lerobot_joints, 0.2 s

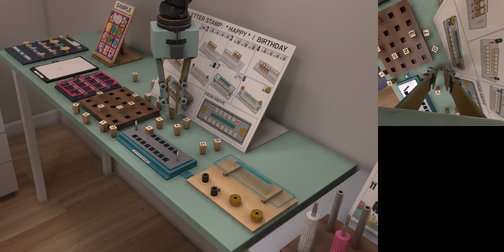R joints 8 57 82 0 41 -68, 935 -128 47, 0 0 -100, 86 -50 0, 21. Torso joints 146. Camera 269 -940 615, 57 64 -52, 76 -65 4
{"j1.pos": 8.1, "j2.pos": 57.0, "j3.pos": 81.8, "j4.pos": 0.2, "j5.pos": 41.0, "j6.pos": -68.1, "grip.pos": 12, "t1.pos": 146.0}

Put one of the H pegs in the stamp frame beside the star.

{"j1.pos": 8.1, "j2.pos": 57.1, "j3.pos": 81.8, "j4.pos": 0.2, "j5.pos": 41.0, "j6.pos": -68.1, "grip.pos": 8, "t1.pos": 146.0}
